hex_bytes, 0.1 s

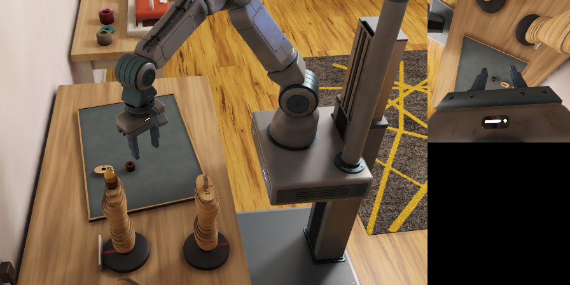R -166 782 836, 0 100 -1, -72 -1 -70, 51. Base. Camera 1014, 0 67 74, 100 -1 0

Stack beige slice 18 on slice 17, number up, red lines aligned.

6B97E88C78087FB6848A3800800800
